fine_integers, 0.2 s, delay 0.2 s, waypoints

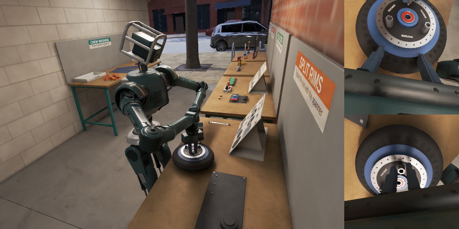R 353 -150 95, 0 0 -100, -76 -65 0, 19. L 318 -18 72, 16 -71 -69, -98 -22 0, 70. Base. Camera 630 -1032 749, -36 83 -41, 93 37 -8
35286,-14980,9502,-28518,13130,-25,1930,31841,-1831,7242,19595,-15666,8388,6987,0,0,0

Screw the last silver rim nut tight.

35367,-14922,9526,-31330,-1703,-38,1930,31827,-1665,6553,19753,-15788,8170,6987,-14,4,0
